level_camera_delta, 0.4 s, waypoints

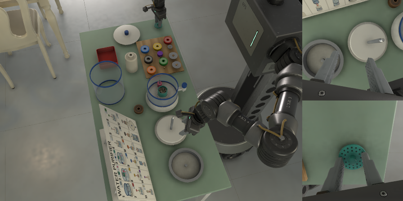R 46 1328 1313, 0 100 0, -45 0 89, 32. L 142 1131 500, -34 93 8, 25 1 97, 50. Camera 2077, 0 87 49, 100 0 0

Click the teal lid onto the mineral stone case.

R501506500500500500500 L500500500
